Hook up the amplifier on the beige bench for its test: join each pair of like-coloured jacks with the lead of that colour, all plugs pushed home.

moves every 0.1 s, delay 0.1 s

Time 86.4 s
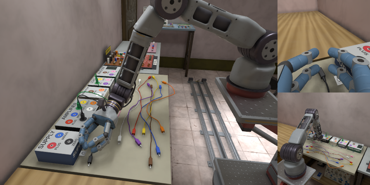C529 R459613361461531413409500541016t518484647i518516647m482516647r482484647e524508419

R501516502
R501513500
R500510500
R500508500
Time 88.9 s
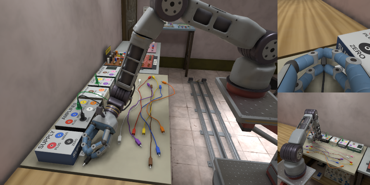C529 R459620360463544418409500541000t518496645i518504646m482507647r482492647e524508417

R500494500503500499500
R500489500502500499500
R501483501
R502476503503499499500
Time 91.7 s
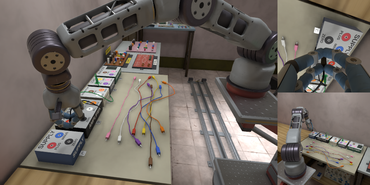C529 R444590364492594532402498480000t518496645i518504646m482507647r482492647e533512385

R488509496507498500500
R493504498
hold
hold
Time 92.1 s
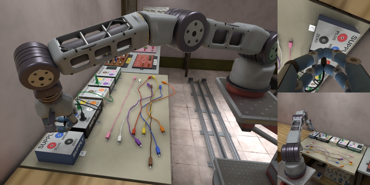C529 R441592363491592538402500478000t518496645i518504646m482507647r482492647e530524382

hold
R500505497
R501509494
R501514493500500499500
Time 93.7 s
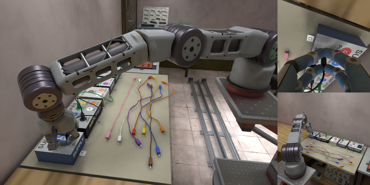C529 R442604360492592538402500478000t518496645i518504646m482507647r482492647e530534380

R500502500
hold
R500505500
R500508501
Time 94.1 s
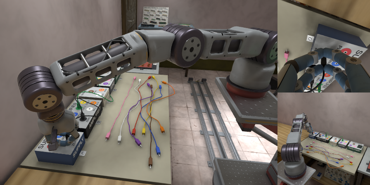C529 R442604361492592538402500478000t518496645i518504646m482508647r482492647e530534380

R500510501
R500512501
R501514501
R501515501
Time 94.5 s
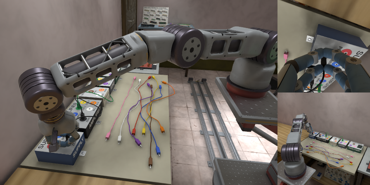C529 R442606361491592538402500478000t518496645i518504646m482508646r482492647e530534380

R500513502
R500514502
R501514501
R502514500
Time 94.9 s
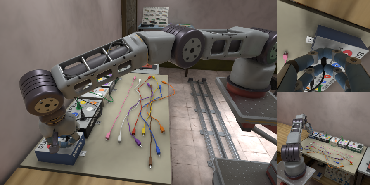C529 R442606360491592539402500478000t518496645i518504646m482508646r482492646e530534380

R501514500
R500514500
R500514502
R500513504
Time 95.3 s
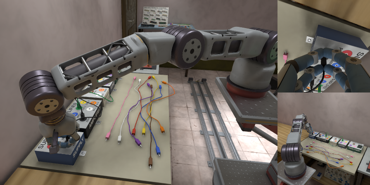C529 R442606360491592539402500478000t518496645i518504646m482508646r482492646e530535380

R500509503
R499506501
R499505501
hold
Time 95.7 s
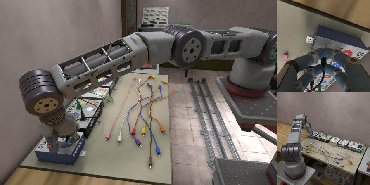C529 R442606360492592539402500478000t518496645i518504646m482507646r482492647e530535380

R500505501
hold
hold
R499503501t500531478i500457463m500455462r500546462
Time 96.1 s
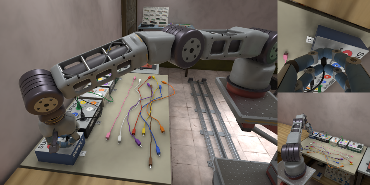C529 R442606360492592538402500478000t518496645i518504646m482508646r482492647e530534380

R499502501t500522486i500467476m500464475r500536475
Rt500503496i500491493m500489492r500512492
R499501501t500488501i500511500m500508499r500493499
R500500501t500488501i500514501m500511500r500490500
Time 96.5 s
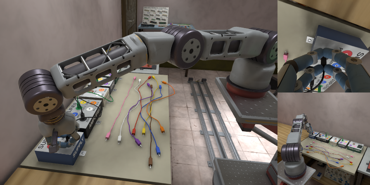C529 R442606361492592538402501478000t518492645i518505644m482508645r482491645e529535380

R500496501t500490502m500513501r500489501
R500489499m500507501
R501483498499500500500m500502501r500498501
R502479498495501500500
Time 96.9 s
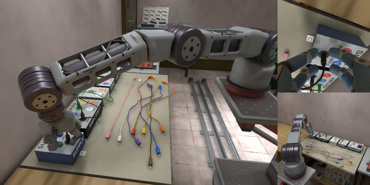C529 R442603360492592537402500478019t518482647i518518646m482519646r482481646e530532380

R503478499489502500500
R504480501484503499500r500501500
R507481501481503499500
R508485503480504499500
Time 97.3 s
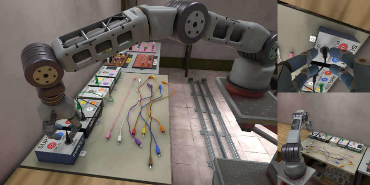C529 R443595360494598519402497482020t518482647i518518646m482518647r482482647e531513387

R509487505480504500500t500502500i500499500m500498500r500503500
R509490507480504500500t500501500r500502500
R511491508480503499500t500510497i500486495m500486495r500514495
R511494511480503499500t500501500i500499500m500498500r500502500
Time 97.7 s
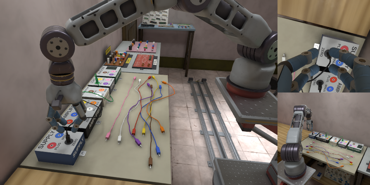C529 R447590361494599492401493488014t518485646i518515646m482515646r482486646e535496397

R512496512479504499500t500501500i500498500m500498500r500503500
R513497513479504499500t500510496i500487495m500486494r500514494
R514499514480503499500t500500501i500501501m500502501r500498501
R515501516480503499500
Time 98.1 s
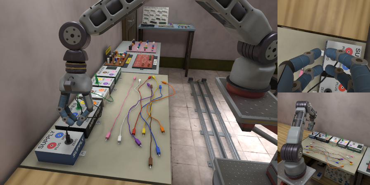C529 R453589366494593464400492495000t518492644i518506643m482507644r482494644e538486408

R515503517480504499500m500507503
R515505519479504499500
R516506519479503500500t500499500
R516509520480503500500
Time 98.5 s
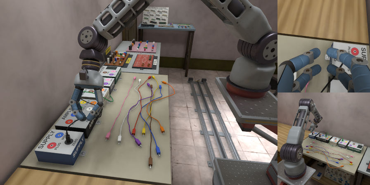C529 R459590373492579440400492503011t518487647i518514646m482514647r482487647e538482419

R516511520480504499500
R516515522480504499500
R517517522479503499500
R516521522480503500500
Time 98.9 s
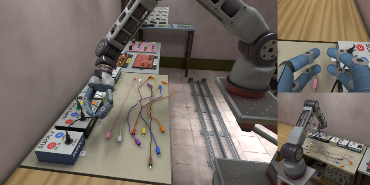C529 R466595381489560420401495510011t518486647i518514646m482514647r482487647e535486430

R515525521480504500500
R513527518482503500500
R510529514485502499500
R506527509489502499500
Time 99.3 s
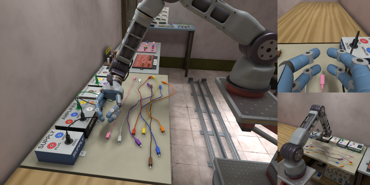C529 R471605388486538409401499515011t518486647i518514646m482514647r482487647e527500440

R503522505492502500500
R501513503495501500500
hold
hold
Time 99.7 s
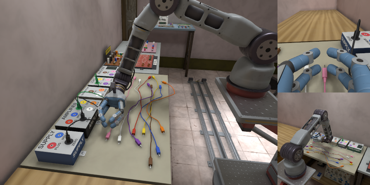C529 R472611389484531406401500516011t518486647i518514646m482514647r482487647e524508442

hold
R500506501
R500511502
R500516502500501500500
